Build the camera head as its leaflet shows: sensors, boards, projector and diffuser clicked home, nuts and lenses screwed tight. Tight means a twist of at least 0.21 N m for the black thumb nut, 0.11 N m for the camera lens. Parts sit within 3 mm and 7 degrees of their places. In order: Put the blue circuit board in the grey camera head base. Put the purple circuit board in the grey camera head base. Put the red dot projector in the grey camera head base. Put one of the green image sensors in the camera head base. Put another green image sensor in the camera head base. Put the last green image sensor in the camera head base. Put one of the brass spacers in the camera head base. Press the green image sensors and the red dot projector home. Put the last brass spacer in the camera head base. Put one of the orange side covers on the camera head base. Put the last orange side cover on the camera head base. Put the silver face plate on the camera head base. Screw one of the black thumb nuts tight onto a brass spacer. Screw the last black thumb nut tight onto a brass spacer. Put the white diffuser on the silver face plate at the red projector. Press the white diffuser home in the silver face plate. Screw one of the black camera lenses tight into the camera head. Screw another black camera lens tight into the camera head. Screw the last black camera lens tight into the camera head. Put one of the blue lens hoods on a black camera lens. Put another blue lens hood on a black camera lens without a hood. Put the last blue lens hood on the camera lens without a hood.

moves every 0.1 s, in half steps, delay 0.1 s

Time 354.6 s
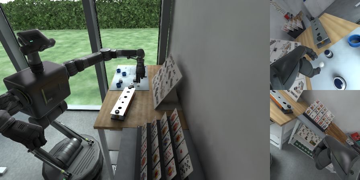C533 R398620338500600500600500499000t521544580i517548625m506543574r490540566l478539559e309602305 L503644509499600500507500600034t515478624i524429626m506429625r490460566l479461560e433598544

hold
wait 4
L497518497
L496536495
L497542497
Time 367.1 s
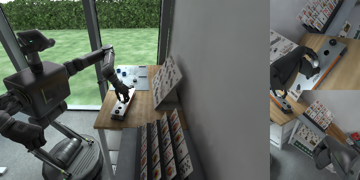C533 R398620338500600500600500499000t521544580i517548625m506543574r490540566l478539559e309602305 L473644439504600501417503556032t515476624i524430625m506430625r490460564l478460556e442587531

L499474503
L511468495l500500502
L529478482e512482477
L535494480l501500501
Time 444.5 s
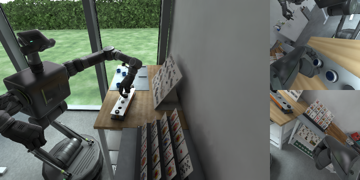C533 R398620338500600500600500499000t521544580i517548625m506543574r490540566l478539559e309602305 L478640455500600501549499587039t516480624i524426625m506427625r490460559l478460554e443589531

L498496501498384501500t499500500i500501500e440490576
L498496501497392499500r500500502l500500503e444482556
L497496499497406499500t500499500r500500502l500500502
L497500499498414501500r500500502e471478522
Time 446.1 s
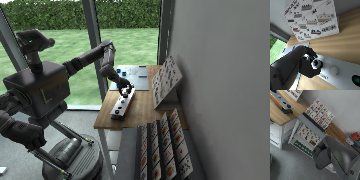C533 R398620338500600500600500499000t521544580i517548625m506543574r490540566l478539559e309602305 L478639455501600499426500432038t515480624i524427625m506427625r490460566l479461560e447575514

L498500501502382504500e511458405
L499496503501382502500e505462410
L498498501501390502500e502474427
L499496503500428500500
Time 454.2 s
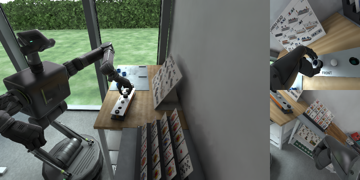C533 R398620338500600500600500499000t521544580i517548625m506543574r490540566l478539559e309602305 L477640455500600500401500489029t515475624i524432625m506432626r490460566l479461560e442583530

L501498502500532500500t502474491i499511496m500511495r500500497
L501498502499546498500t503466486i498517494m499516493l501500497
L501498502497568499500i498515495r500500497e464522552
L501498502498588501500t502467486i498515495m500516494r500500497l501500498
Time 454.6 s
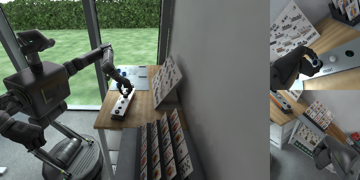C533 R398620338500600501600500499000t521544580i517548625m506543574r490540566l478539559e309602305 L477640455499600500402499520023t516472623i523434624m505433624r490460563l479461557e437586538

L501498502500596500500l500500498
L503498501499596498500m500516494r500500497l500500498
L503498501497592499500l500500498
L503498501497592499500t502468487r500499497l500499498
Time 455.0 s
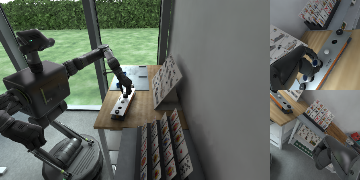C533 R397620338500600500600500499000t521544580i517548625m506543574r490540566l478539559e309602305 L477640455500600501434499575023t516472624i524434624m506433624r490460559l479460554e431591545

L503498501498592501500
L502498499498594501500m500515494r500499498l500499498
L502498499498596501500t501469488i498514496r500499499
L502498499498600501500
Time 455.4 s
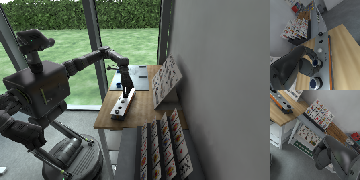C533 R398620338500600500600500499000t521544580i517548625m506543574r490540566l478539559e309602305 L477640455500600501492499600023t517472624i524434625m506433624r490459557l478459552e435594542

L502498499498604501500
L501498497498604501500t500470489m499514495r500499499l500499499
L501498497500600500500t499471489e550500427
L499498498500588500500t497472489r499499499
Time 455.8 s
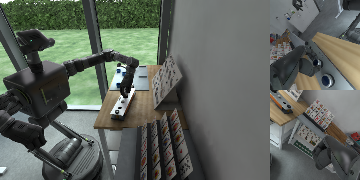C533 R398620338500600500600500499000t521544580i517548625m506543574r490540566l478539559e309602305 L478640455500600500557500582023t521472624i523433625m505434625r490458556l478458551e444596530

L499498498500576500500t495472489m500512495r499499499
L497498499500568500500t493473489e530490440
L498498501500568500500
L498498501500568500500t487474490m501510496
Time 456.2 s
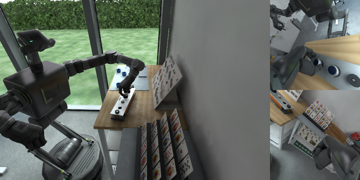C533 R398620338500600500600500499000t521544580i517548625m506543574r490540566l478539559e309602305 L478640455500600499592500540020t526470623i523434625m504435624r490457556l478458551e450595519

L499498498501568502500
L499498498502568499500t484476490e519492445
L500498496502562499500t483478491i499512496m501512495e512480453
L501496493500538500500t481480492i499510497
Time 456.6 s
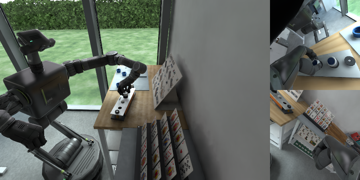C533 R398620338500600500600500499000t521544580i517548625m506543574r490540566l478539559e309602305 L477640456500600500600500503016t526467623i523437624m505434625r490457556l478458551e453594510

L500496491500516500500t481481492i499508497
Lt482483492m501514494
Li499506498
Lt489485494i499505499m500513495
L499496489t494493498i500502499m500506498
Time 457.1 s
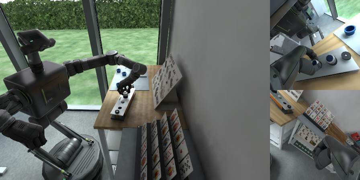C533 R398620338500600500600500499000t521544580i517548625m506543574r490540566l478539559e309602305 L478640456499600500600501497015t525466622i524438624m506433625r490457556l478458551e454593508

L499496494t499500500i500500499m499500500
Lt499501500i500499500m500499500
Lt498502500i500499500m500499500
L498496496t498502500i500498500m500498500
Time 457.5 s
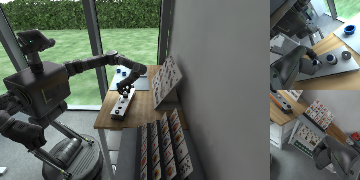C533 R398620338500600500600500499000t521544580i517548625m506543574r490540566l478539559e309602305 L478640456500600500600500496020t527468622i524436624m506431625r490457556l478458551e454593508

L498494496t498504500i499497500m500497500
L497476499t493514502i500489501m500491500r500501504l501502504e497480499
L499452503500496500500t489517502i499486501l500501503e495462498
L500446515500484500500t490513501i500490501m500496500r500502506l501502506e489464514
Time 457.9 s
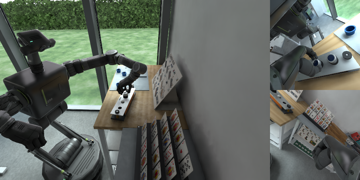C533 R398620338500600501600500499000t521544580i517548625m506543574r490540566l478539559e309603305 L478636456500600500600500497041t520480624i524425625m506423625r490458559l478460553e453589508

L504460527500472500500t495504500i500498500r500501503l500501503e486478528
L507478539500462500500t499499500l500500503
L507488541500460500500m501500500r500500502l500500502
L507492541500460500500
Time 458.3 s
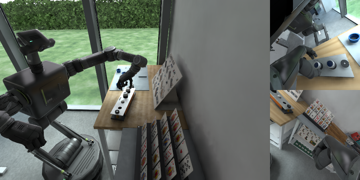C533 R398620338500600501600500499000t521544580i517548625m506543574r490540566l478539559e309602305 L479630462500600500598500520047t515484624i524423625m506422625r490459562l478460557e450587515

L507494539500460500500r500500502
L505494540500460500500r500500502l501500501
L504494538500460500500r500500502l501500501
L507494539500460500500
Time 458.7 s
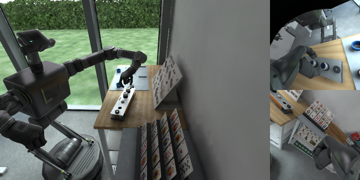C533 R398620338500600501600500499000t521544580i517548625m506543574r490540566l478539559e309602305 L481629469500600500589500546046t515484624i524423625m507422625r490460565l479461559e446588525

L507494539500460500500e472500546
L507496539499460498500e471504546
L506496537499460498500
L507496539500462500500
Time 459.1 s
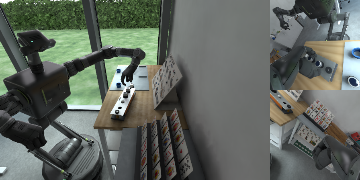C533 R398620338500600500600500499000t521544580i517548625m506543574r490540566l478539559e309602305 L482629477500600500573500569046t515484624i524423625m507422625r490460565l479461559e441589534

L507498539500460500500
L507500539500460500500
L506500537500460500500
L507502539500460500500
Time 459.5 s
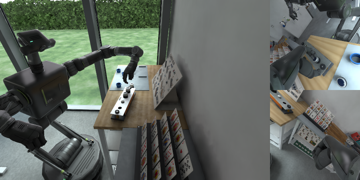C533 R398620338500600500600500499000t521544580i517548625m506543574r490540566l478539559e309602305 L484629484500600500551500586046t515484624i524423625m507422625r490460566l479461559e435591542

L506506537500462500500
L506512537500462500500
L506518537500460500500
L506520537500460500500
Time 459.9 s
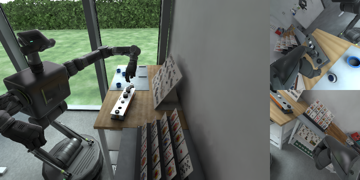C533 R398620338500600500600500499000t521544580i517548625m506543574r490540566l478539559e309602305 L486632492499600500525500597046t515484624i524423625m507422625r490460565l479461559e428594549

L507520539499460498500
L507520539499460498500
L506522537500460500500
L506528532500464500500
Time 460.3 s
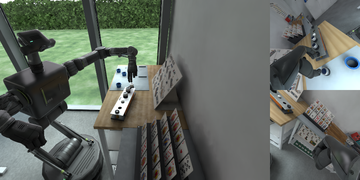C533 R398620338500600500600500499000t521544580i517548625m506543574r490540566l478539559e309602305 L487636499500600500498500600046t515484624i524423625m507422625r490460566l479461559e421598555

L507536530500468500500
L503530521502478499500
L500516509
hold
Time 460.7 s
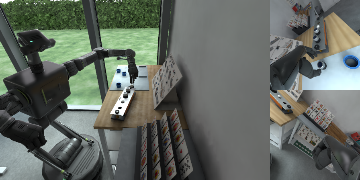C533 R398620338500600500600500499000t521544580i517548625m506543574r490540566l478539559e309602305 L488642504500600500482500598046t515484624i524423625m507422625r490460566l479461559e417600557

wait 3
L500496500
L501496497
hold
hold
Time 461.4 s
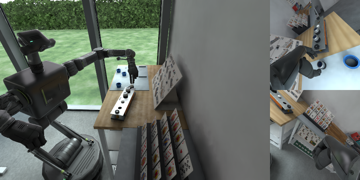C533 R398620338500600500600500499000t521544580i517548625m506543574r490540566l478539559e309602305 L488642503500600500482500598046t515484624i524423625m507422625r490460566l479461559e417600557

hold
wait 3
L498520501
L498540501
L498546501
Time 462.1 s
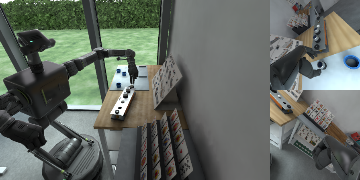C533 R398620338500600500600500499000t521544580i517548625m506543574r490540566l478539559e309602305 L488644504500600500482500598046t515484624i524423625m507422625r490460566l479461559e417600558

L497534499
L497518499
hold
hold
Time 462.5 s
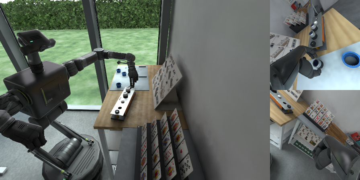C533 R398620338500600500600500499000t521544580i517548625m506543574r490540566l478539559e309602305 L488650504500600500482500598046t515484624i524423625m507422625r490460566l479461559e416601558

Lt500497500i500502500m500503500
Lt500495500i500504500m500505500
Li500504500m500505500
Lt500496500i500504500m500505500
Lt500496500i500504500m500505500
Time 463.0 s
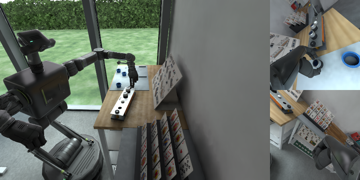C533 R398620338500600500600500499000t521544580i517548625m506543574r490540566l478539559e309602305 L488650504500600500482500598037t515479624i524427625m507427625r490460566l479461559e416601558

Lt500496500i500504500m500505500
Lt500496500i500504500m500505500
Lt500496500i500504501m500505500
Lt499500500i500504501m499500500
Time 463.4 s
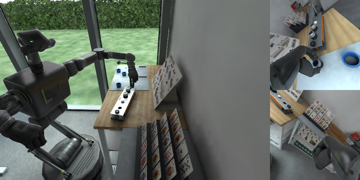C533 R398620338500600500600500499000t521544580i517548625m506543574r490540566l478539559e309602305 L488650504500600500482500598029t516476625i524432625m507433626r490460566l479461559e416601558

Li500505500m500500499
Li500507499
Lt501492499i499503499m500504499
Lt502484496i499505498m500507498r500500498l500500498
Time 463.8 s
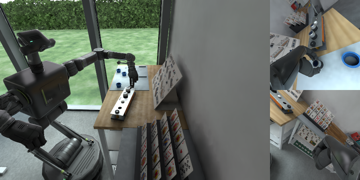C533 R398620338500600500600500499000t521544580i517548625m506543574r490540566l478539559e309602305 L488650504500600500482500598028t514477625i524436626m507433625r490460566l479461559e416601558

Lt503478494i498508497m499509497r500500497
L500498500t502482496i499508498l501500497
L500496500t501484496r500500497
L500484500r500500497l501499498
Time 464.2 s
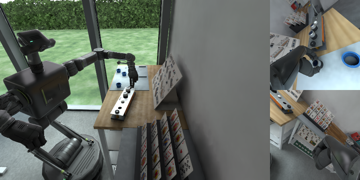C533 R398620338500600500600500499000t521544580i517548625m506543574r490540566l478539559e309602305 L488650504500600500482500598025t515474624i524435626m506434625r490460563l479461557e416601558

L499466498l500500498e501490502
L499448498r500499497l500500498e500486500
L499436498e502486499
L500446500r500499497l500499498
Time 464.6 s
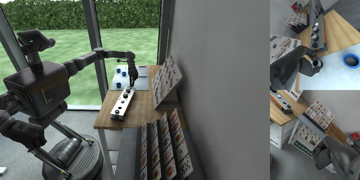C533 R398620338500600500600500499000t521544580i517548625m506543574r490540566l478539559e309602305 L488643504500600500482500598025t515474624i524435626m506434625r490459559l479460554e416599558

L500468500
hold
Lr500499499l500499498
hold
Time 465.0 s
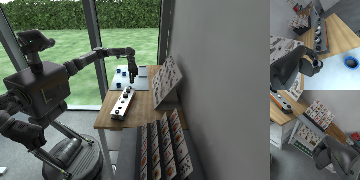C533 R398620338500600500600500499000t521544580i517548625m506543574r490540566l478539559e309602305 L488638504500600500482500598025t515474624i524435626m506434625r490458557l478459551e417599557

L498494496500498500500
L494472477500490500500
L490446454500482500500
L484430430500474500500
L481430414500468500500
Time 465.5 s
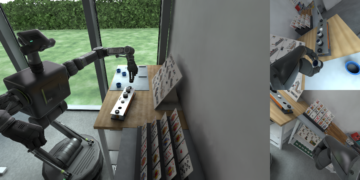C533 R398620338500600500600500499000t521544580i517548625m506543574r490540566l478539559e309602305 L487631498500600500474500597025t515474624i524435626m506434625r490458556l478459551e417597557

L478446403500464500500
L477464396500462500500t502482495i498509497m500509497r500499499e519474483
L476482394500462500500t502480494i498510497m500510496
L476488394500460500500t502478493i498511496m500511496
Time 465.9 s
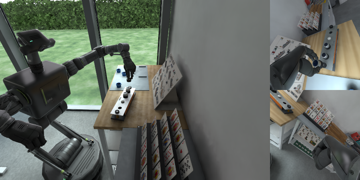C533 R398620338500600500600500499000t521544580i517548625m506543574r490540566l478539559e309602305 L482622479500600501451499587024t515474624i524436626m506434625r490457556l478459551e422592554

L476494394498460501500
L477498396498460501500e545456453
L475502397500460500500
L474504395500460500500
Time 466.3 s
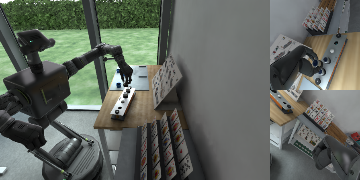C533 R398620338500600500600500499000t521544580i517548625m506543574r490540566l478539559e309602305 L477622458499600501429499571024t515474624i524436625m506434625r490457556l478458551e431584544

L476512394498460501500
L477522396499460503500
L476536399499460503500e555458389
L477546407500462500500e549466385
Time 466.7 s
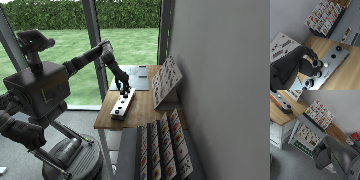C533 R398620338500600500600500499000t521544580i517548625m506543574r490540566l478539559e309602305 L473625437498600501413498549024t515474624i524436625m506434625r490457556l478458551e442575525

L484554430499472498500e538488410
L491552460500484500500e526506442
L496536486498492501500
Lt501485496i499508498m500509497
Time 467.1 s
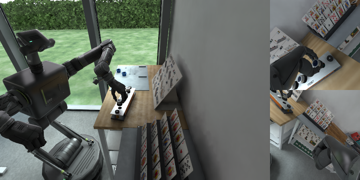C533 R398620338500600501600500499000t521544580i517548625m506543574r490540566l478539559e309602305 L470636424498600501406498534024t515474624i524436625m506434625r490457556l478458551e448574511

hold
hold
hold
L498498501
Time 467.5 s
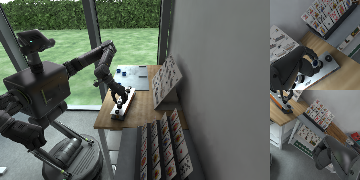C533 R398620338500600501600500499000t521544580i517548625m506543574r490540566l478539559e309602305 L470636424498600500406498533025t515474624i524436625m506434625r490457556l478458551e448575511

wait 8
L500498504
hold
L498498505
hold
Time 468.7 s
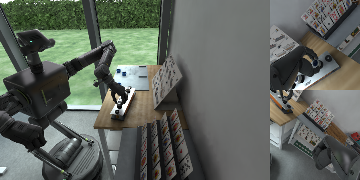C533 R398620338500600501600500499000t521544580i517548625m506543574r490540566l478539559e309602305 L470636424498600500406498533025t515474624i524436625m506434625r490457556l478458551e448575511

hold
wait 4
L500500500501500497500
L499504498502500495500
L499508498502500495500
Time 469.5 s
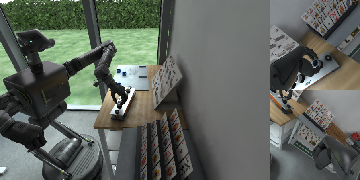C533 R398620338500600501600500499000t521544580i517548625m506543574r490540566l478539559e309602305 L470637424499600501406499533025t515474624i524436625m506434625r490457556l478458551e448575511

L498508501
L499506503
L499506503
L499504503
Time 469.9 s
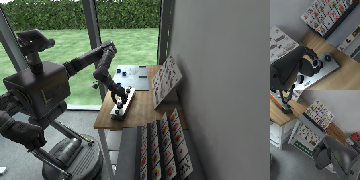C533 R398620338500600501600500499000t521544580i517548625m506543574r490540566l478539559e309602305 L470639424501600501406500533025t515474624i524436625m506434625r490457556l478458551e449575510

L499502503
Lt503481495i498507498m500509496
Lt503483496i498506498
L501502502t503481495i498507498
Lt503479494i499508498m500510496
Lt503477493i499509497m500511495
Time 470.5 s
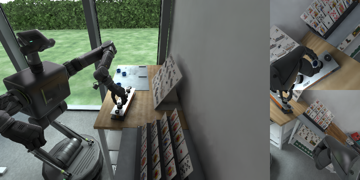C533 R397620338500600500600500499000t521544580i517548625m506543574r490540566l478539559e309602305 L470639424501600501406501533024t515475624i524437625m506435625r490457556l478458551e449576510

L501502502500508500500
L498500501500524500500
L498500501500534500500i498508498
L498500501500538500500
L499500503499538498500t502480494i499508498m499510496e491508528
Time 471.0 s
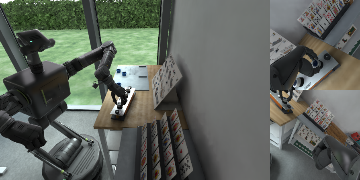C533 R398620338500600501600500499000t521544580i517548625m506543574r490540566l478539559e309602305 L469639424501600501412500548024t515475624i523436625m507435624r490457556l478458551e448578515

L501500502499538498500t502478494i499509498m499511496
L501500502500538500500t502477493
L500502500500538500500t501481495i499508498m500510496
L501502502498538501500t501478494i499509497
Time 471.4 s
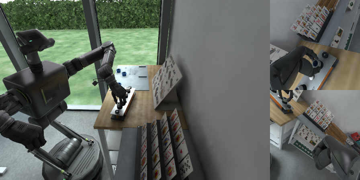C533 R397620338500600500600500499000t521544580i517548625m506543574r490540566l478539559e309602305 L469639424502600501428501569024t516475624i524436625m506435625r490457556l478458551e446580520

L501500502498538501500m500511495
L501500502500538500500t502477493
L500502500500538500500t501477493
L501500502500538500500e501510506
